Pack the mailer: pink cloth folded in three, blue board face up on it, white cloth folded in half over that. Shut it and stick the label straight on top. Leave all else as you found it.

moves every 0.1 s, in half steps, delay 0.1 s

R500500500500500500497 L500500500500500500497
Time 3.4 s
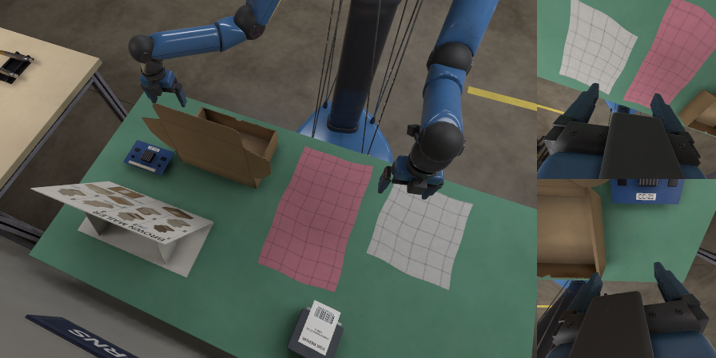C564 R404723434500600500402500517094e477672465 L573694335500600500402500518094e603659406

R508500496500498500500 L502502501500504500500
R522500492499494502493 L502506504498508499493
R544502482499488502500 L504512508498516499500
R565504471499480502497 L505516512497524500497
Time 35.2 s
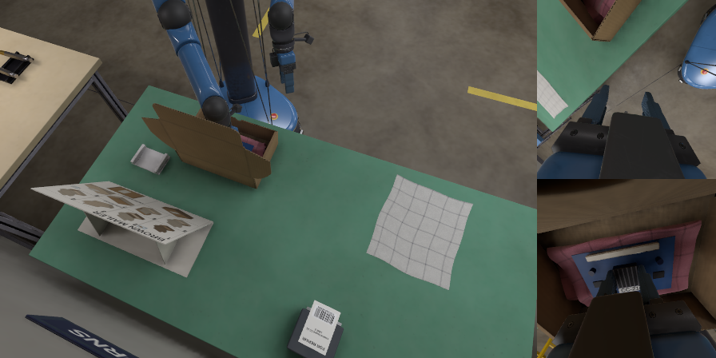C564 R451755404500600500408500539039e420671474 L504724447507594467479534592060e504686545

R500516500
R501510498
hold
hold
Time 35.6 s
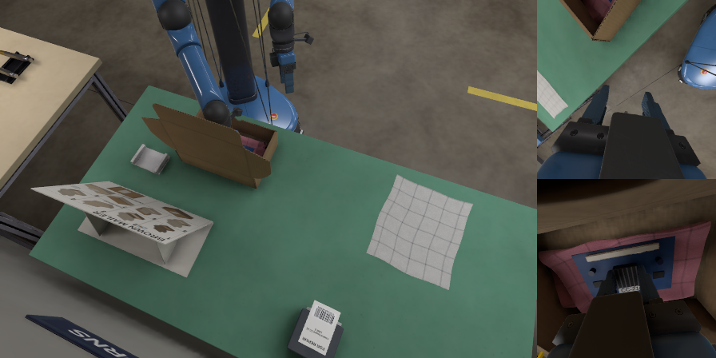C564 R451759404500600500408500539039e421669472 L504724447507594467479534592060e504686545

hold
R499500502502500501517
hold
hold
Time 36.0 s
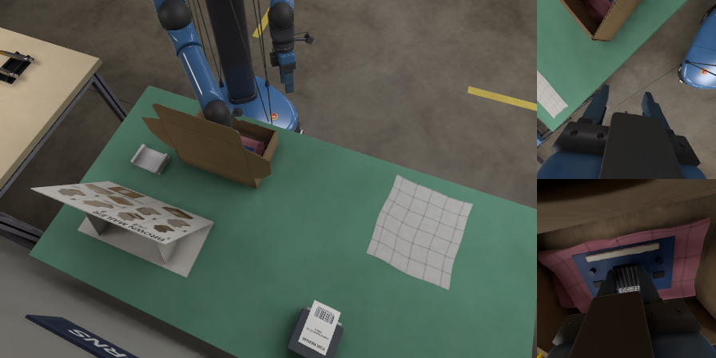C564 R451759404499600500408499539039e421669471 L504724447507594467479534592060e504686545

hold
hold
hold
R500494500
R500486500
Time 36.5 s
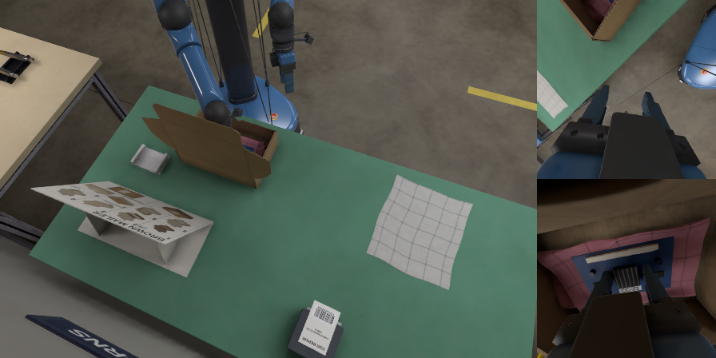C564 R451759404499600500408499539056e421669471 L504724447507594467479534592060e504686545

R500468500500500500503
R500446500
R500428503
R500414503
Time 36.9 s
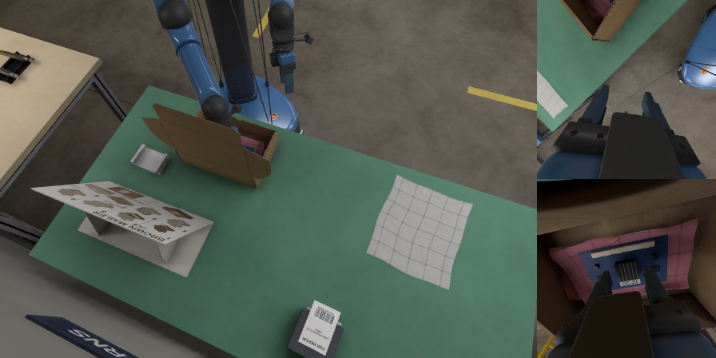C564 R451752404499600500408500539058e419671474 L504724447507594467479534592060e504686545

R502416504500496500500 L501500498500500500497
R502432507500488500500 L501500496501502498500
R504456514500480503497 L500502490503506500500
R506480521499474504500 L500504487503508500500
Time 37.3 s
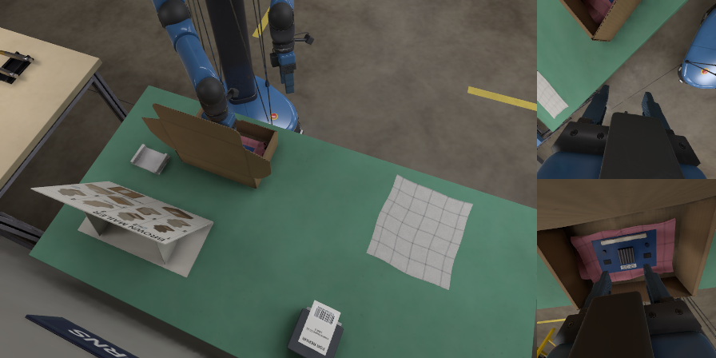C564 R451733405500600499406500533059e418674479 L505725446507594468480533592057e504686543

R507494524499468504500 L501504486503510500500
R507498524499466504500 L503504484503510500500
R507500524498466506500 L501504486503510500496
R508500525498466506497 L501504486502510501500
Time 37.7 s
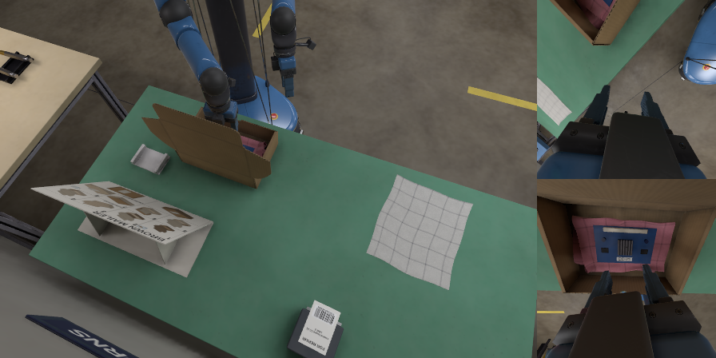C564 R452732410496600497400497509056e418677484 L505726443505595469487531594053e504686539

R508500525499466504495 L501504486502510501500
R508500522497468503500 L501504486503510500500
R509500523497468503500 L501506486503510500497
R509500523499466504500 L501504486503510500500
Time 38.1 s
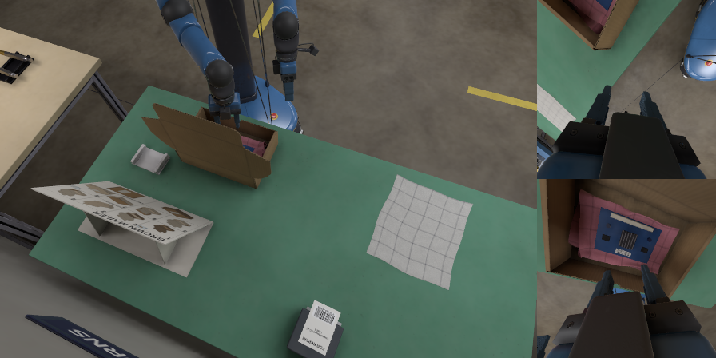C564 R454732415494600495401493486051e418678487 L505727440503596471494529595053e504686536

R508500525499466504497 L501504486503510500500
R508500525499466504500 L501504483501510498500
R507500524498466506500 L501506486503510500496
R507500524498466506500 L501504486503510500500
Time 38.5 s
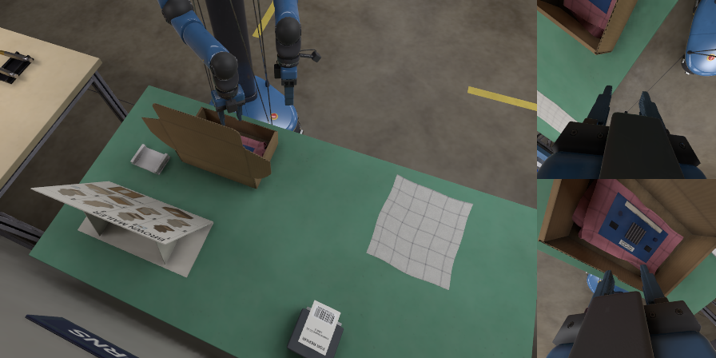C564 R456732421492599491410489458048e417681493 L506728436500596473502527596046e504685530

R509500523497466503497 L501504486503510500500
R508500525497468503500 L501504486503510500500
R509498523499468504500 L501504486503510500500
R509500523499466504500 L501504486503510500500
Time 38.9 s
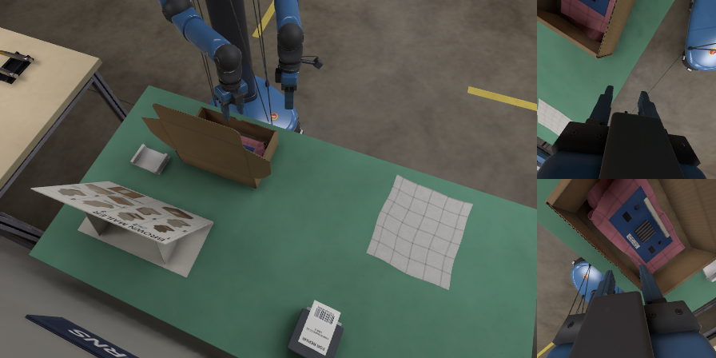C564 R458732426492599487422486439045e416682497 L506729433499597475509525596046e504685527

R508500522499466504500 L501504486503510500497
R508500525499466504500 L501504486502510501500
R508500525497466503500 L501504486502510501500
R509500523497466503500 L500504484501510498500
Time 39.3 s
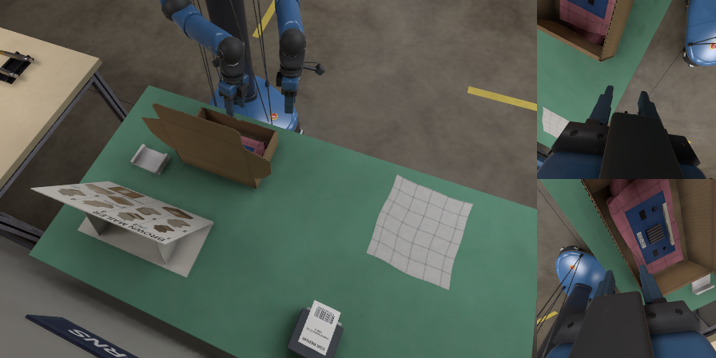C564 R460732431492598485442483420045e414683502 L506730430496597477517523596046e505684523

R509500523499468504500 L500504484501510498500
R508500522499470504500 L501504486503510500500
R506500518497474503500 L502504488503508500500
R505500512499482502500 L501502493
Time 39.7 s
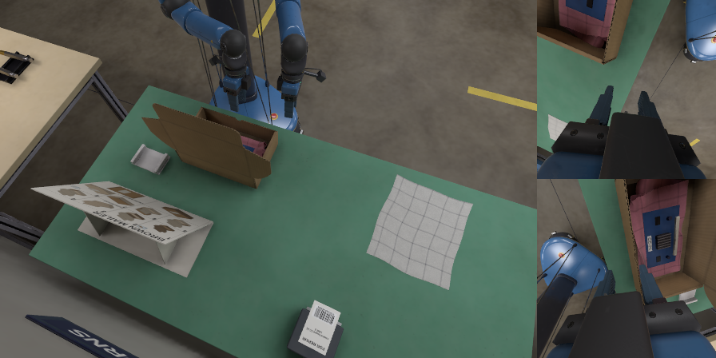C564 R462732436494598481464480409045e412684506 L507731426495598479524522595044e505682518

R504500508499490502500 L501500496500502500500
L501500498500502500500
L500500500
hold
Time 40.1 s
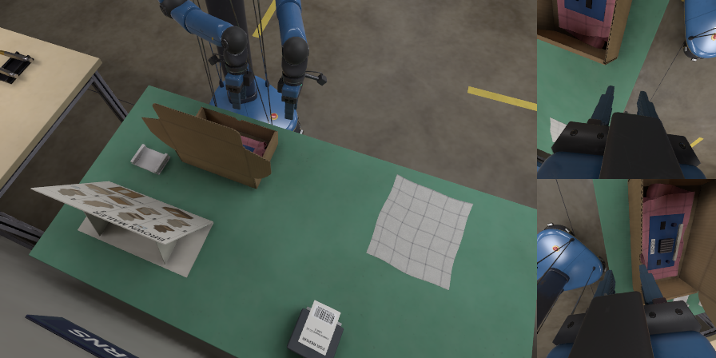C564 R462732438494598479473478406045e411685508 L507732425495598480527521594043e505682517

hold
B501501500
B503503499
B505507498
B508511498
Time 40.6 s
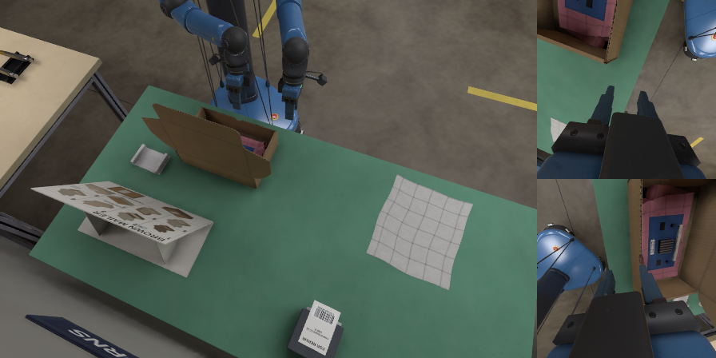C564 R463732438494598479473479406045e412685507 L507732425495598480527521594043e506682516

B512515497
B515518496
B517522496
B519525495
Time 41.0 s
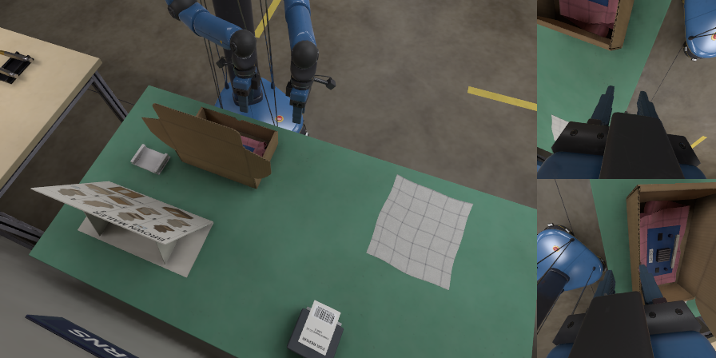C564 R470732434494598479472479407045e419685504 L514732420495598480528521594043e513682512

B522528494
B525531494
B527534493
B529536492
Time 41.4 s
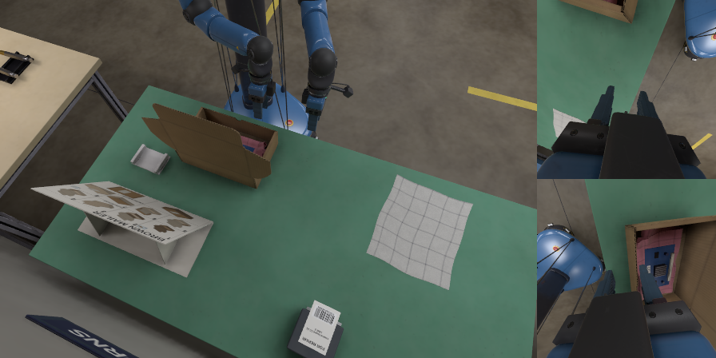C564 R485732425494598479470479407045e436685496 L529732411494598480530521593043e531682502

B531539492
B532541492
B534543491
B535544491
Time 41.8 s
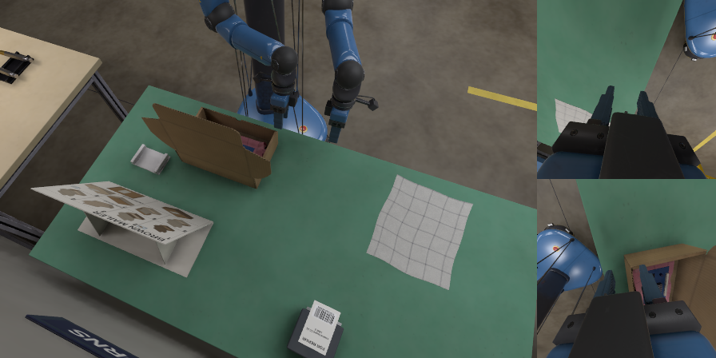C564 R503732414493598480467479408045e456685486 L546732398494598480532521592043e551682489

B536545491
B537546490
B538548490
B538548490
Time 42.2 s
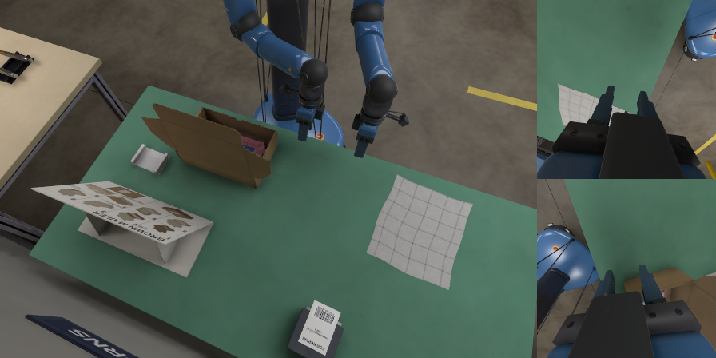C564 R520732402492598480465479409045e472685477 L563732386493598480535521591043e567682478

B539548490
B539548490
B538548490
B537547490
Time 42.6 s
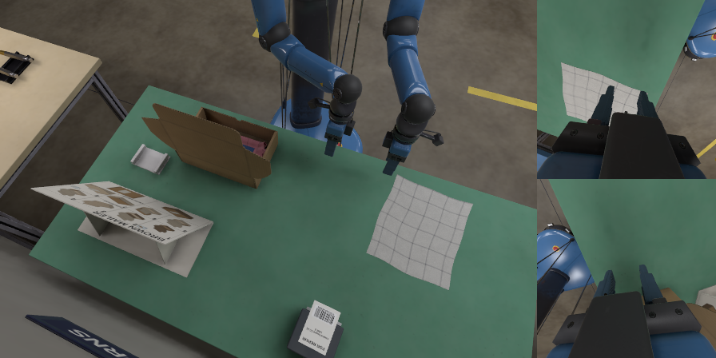C564 R543732386492598480462479410045e500685461 L585732368492598481538521590043e595682459

L499498502 B536546491
B535544491
B534543491
B533542491
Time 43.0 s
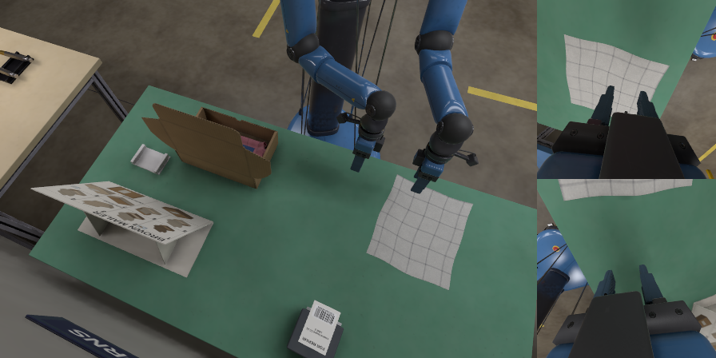C564 R559732374491598480459479411045e516685451 L601732355492598481540521589043e611682447

B532539492
B530537492
B528535493
B525532493
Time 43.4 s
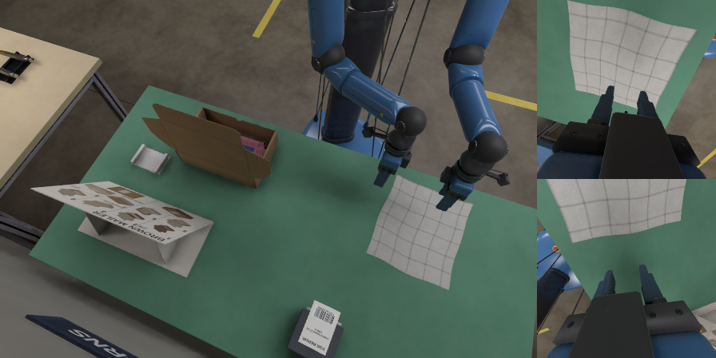C564 R575732361491598481457479412045e534685440 L616732341491598481543521588043e629682433

B523529494
B520526495
B518522495
B515519496
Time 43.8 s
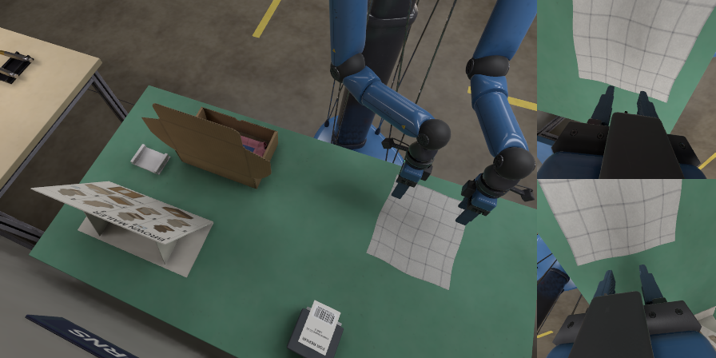C564 R587732351490598481455479413045e549685429 L628732330491598481544521587043e644682420

B512516497
B510512498
B507508498
B504505499
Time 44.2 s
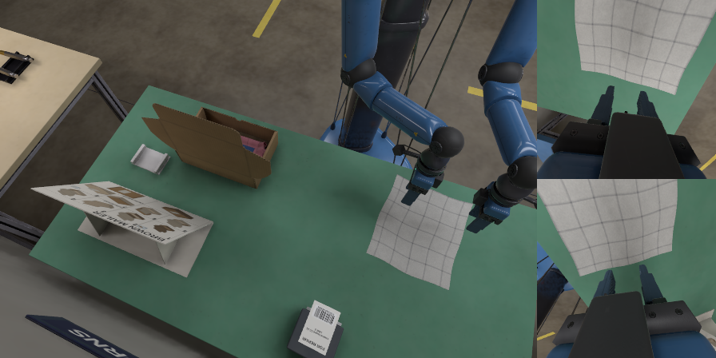C564 R592732347490598481455479413045e555685425 L633732325491598481545521587043e649682415

hold
hold
hold
hold
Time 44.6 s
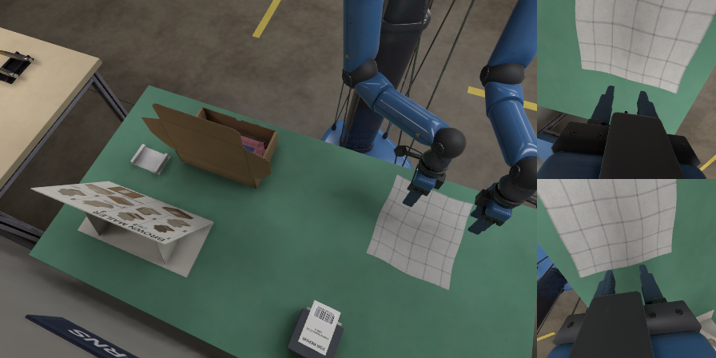C564 R592732347490598481455479413045e555685425 L633732325491598481545521587043e650682415

hold
hold
R497512497504500498500 L497512497503500500500
R491528495505500497500 L492528494505500497500
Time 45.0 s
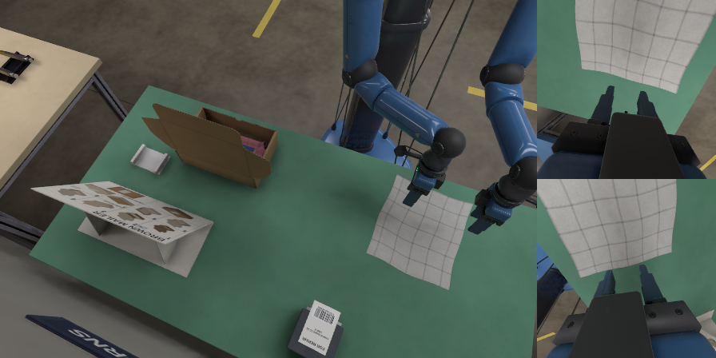C564 R592732346490598481455479413045e555685425 L633732325491598482545521587043e650682415

R486550491511500493500 L485550490511502493500
R483566486516502493500 L480566486515502491500
R480574483518502491500 L481574482518500491500
R481574485516500490500 L483574483516500493500
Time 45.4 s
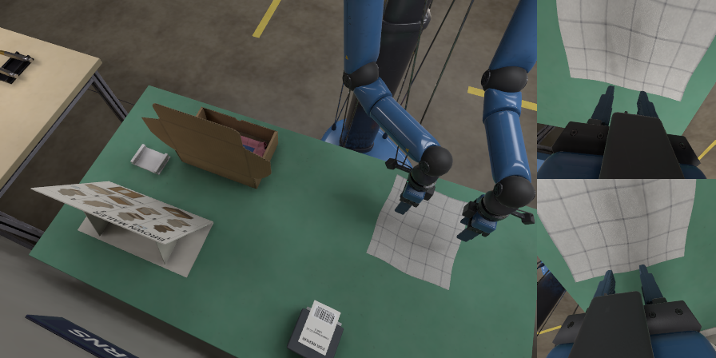C564 R588747344496600493453492412045e556684419 L629747322497600493547508588043e646677404

R488564490512500492500 L486564489512502495500
R491550495508500496500 L491552495508502496500
R496536499 L496536499
R499526502 L499526502
